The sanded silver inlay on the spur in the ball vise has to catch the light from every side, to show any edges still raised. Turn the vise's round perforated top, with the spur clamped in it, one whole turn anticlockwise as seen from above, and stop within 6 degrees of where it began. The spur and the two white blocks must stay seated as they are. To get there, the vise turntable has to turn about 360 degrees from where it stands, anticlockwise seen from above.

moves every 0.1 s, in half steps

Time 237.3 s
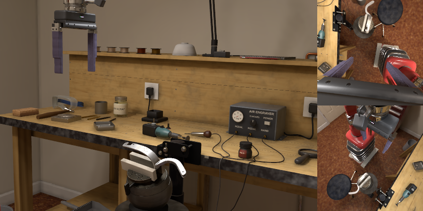C509 R439520531500600500448500415128

R500498500
R506502497502502500500
R517508490502506498500
R534520480506512497500
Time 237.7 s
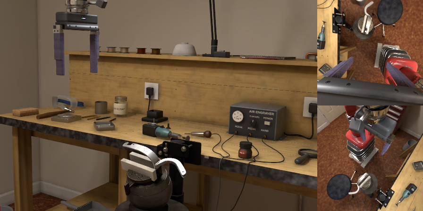C509 R441521529501600501445502416128

R554532469511518495500
R568542463513522495500
R574546462513524495500
R575550460513524495500
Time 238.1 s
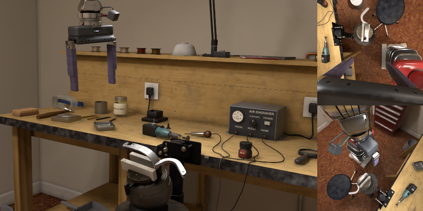C509 R456531522504599511432511427128

R574552462513524495500
R574554464513522495500
R572554465513522495500
R570558467513520495500
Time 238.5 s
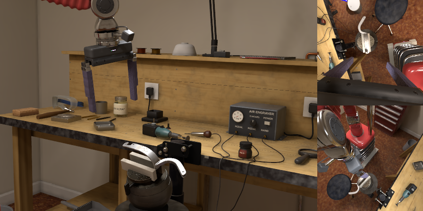C509 R472543514509598519422519441128

R567564471513520495500
R565568477510518497500
R560572482510518499500
R551572491510516499500
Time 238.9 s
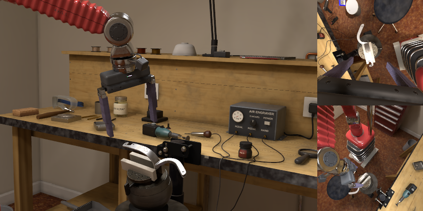C509 R485558509513596526414524454128

R538570500508512497500
R524554505504508496500
R511534507502504498500
R503518506502502500500
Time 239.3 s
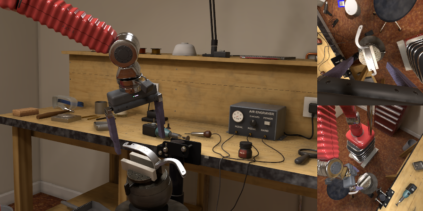C509 R490569510515595529413526459128

hold
R500498500
hold
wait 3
R500494502
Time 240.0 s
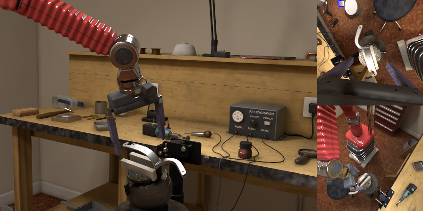C509 R490570510515595529412526459128

hold
hold
R500502502
R503520508
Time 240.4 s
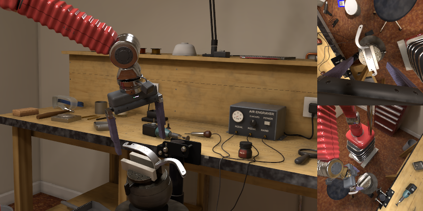C509 R490569510515595529412526459128

R506542517
R510562523500500498500
R511574525
R510570521
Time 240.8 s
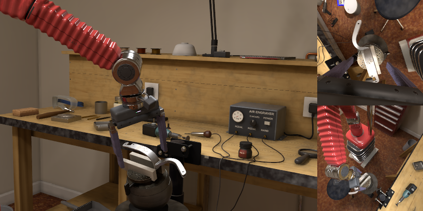C509 R492580514516595529413527459128

R508556517500500500492
R507536513
R505522509
hold
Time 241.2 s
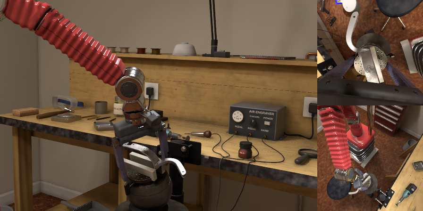C509 R494591518515595529413527459120

R500500500500500500492
hold
R500498500500500500492
hold
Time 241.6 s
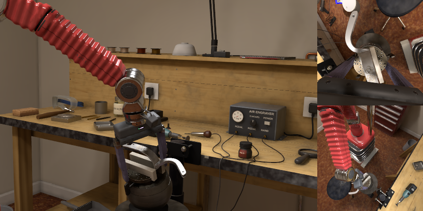C509 R494592518515595529413526459116

hold
R500498500498490496500
R500498500497476492500
R502498500494454485500
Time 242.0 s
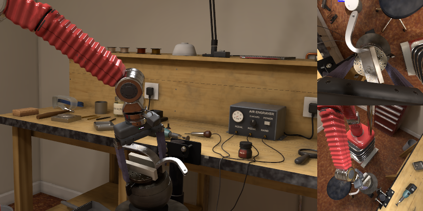C509 R494592518515595529417528452116

R502498500490436481500
R502498500486422476500
R502498500487414472500
R502496502485412472500
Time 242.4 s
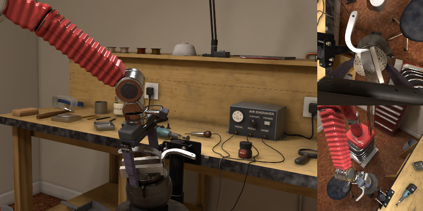C509 R494592517515595529462532413116

R502496502485412472500
R504496502487412472500
R504496504487412472500
R502496504487412472500
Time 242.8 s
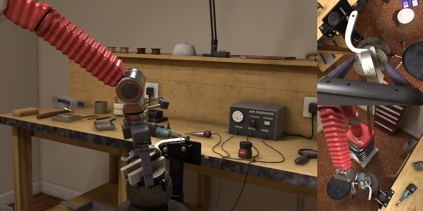C509 R494592517515595528531523408116

R502496504487412472500
R501496506487412472500
R501496506487412472500
R501496506485410474500
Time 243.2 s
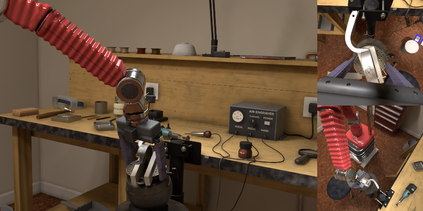C509 R494592517515595528585502447116

R499496506485410474500
R499496508487412474500
R499496508489418475500
R497496508490424479500
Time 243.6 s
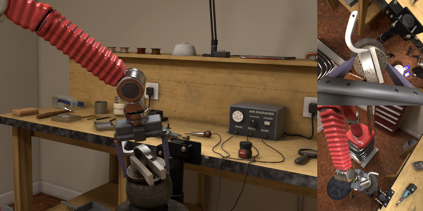C509 R495592517516595527598481511116

R497496506492442483500
R497496506495464489500
R497496506498482496500
hold
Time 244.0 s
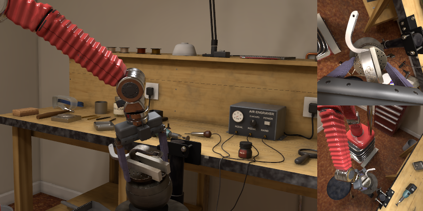C509 R495592517516595528587474541116

hold
R495496506502500500512
hold
hold
hold
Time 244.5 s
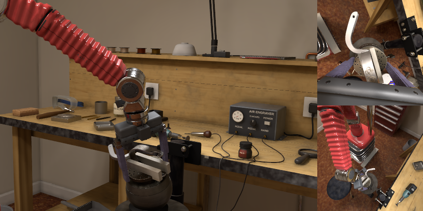C509 R494592518516595528587473541124

hold
hold
hold
R498484496
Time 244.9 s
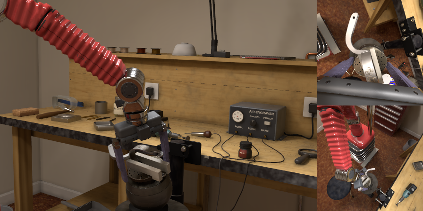C509 R494591518516595528587473541128

R495464489
R490436481
R485412474
R485406472501514506500
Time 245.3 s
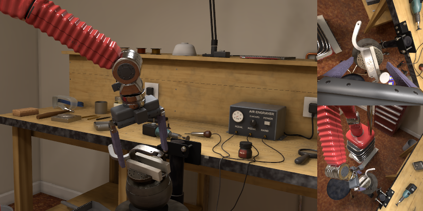C509 R492577513516595528588473540128

R486416476505532511500
R492442483510556517500
R493464489514576524500
R495480493513586528500
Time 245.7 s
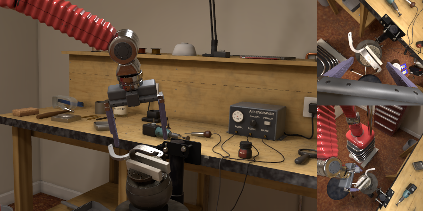C509 R490566510516594529599485494128

R498490498513590528500
R498498502515590528500
R498498504515590528500
R498498502515588528500
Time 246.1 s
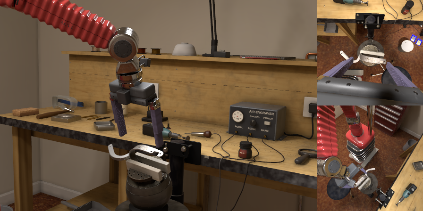C509 R490565510515595528573508433128

R500498502515588528500
R500498502515590528500
R500498502515592528500
R500498500515592526500
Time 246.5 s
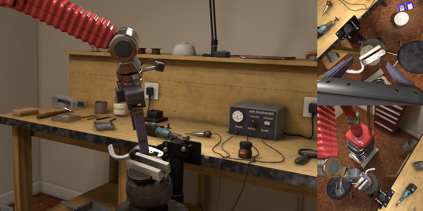C509 R490565510515595529512527404128

R502496500515592528500
R500496500515592528500
R500500500513592528500
R502504502515590528500
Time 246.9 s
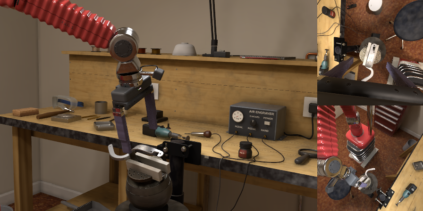C509 R490565510515595528443532424128

R504512502515588526500
R504514502512568519500
R502510504507544513500
R500506502503522506500
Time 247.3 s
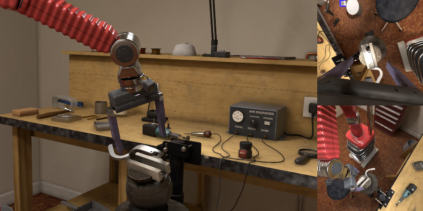C509 R491568511515595528413526459128

hold
R500498500
hold
R500500502
R501518506
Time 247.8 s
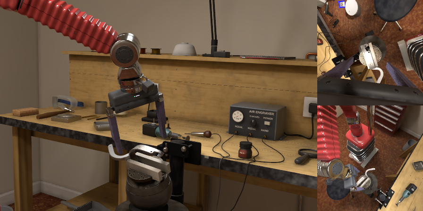C509 R491569511516595528412527460128

R507542513
R510564519498498500500
R512576523
R512572523
